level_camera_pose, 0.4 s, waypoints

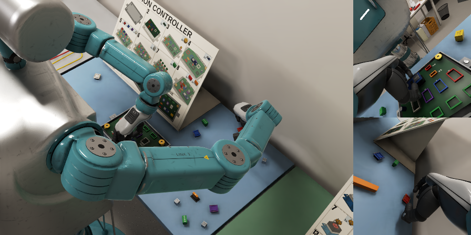R 224 1097 841, 12 99 7, -34 -3 94, 23, tips 17 21 106, 17 73 107, 6 44 74. L -133 1085 777, -2 100 -2, 76 2 65, 10, tips 17 -28 107, 18 -62 108, 6 -44 68. Base. Camera 1917, 1 78 63, 100 -1 0
R556774460512599507466497594023t500500500i500500500m500500500 L467771444498600498576502565010t500500500i500500500m500500500 B500500500

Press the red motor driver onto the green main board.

Rm499500500 L466773444501600496576501565000t499498498i501505497m500500501
